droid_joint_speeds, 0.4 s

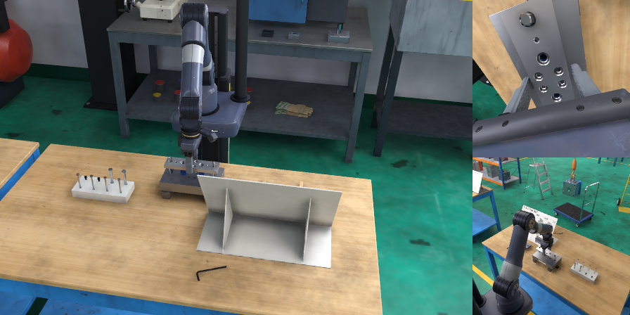R joints -10 40 85 0 55 -81, 522 84 933, 0 0 -100, 100 2 0, 64. Torso joints 523. Base. Camera 1956 489 1969, -82 -14 -56, -18 98 2

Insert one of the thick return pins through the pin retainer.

[0.00, -0.04, -0.02, 0.00, 0.06, 0.00, 0.38, 0.000, 0.000, 0.000, 0.000]
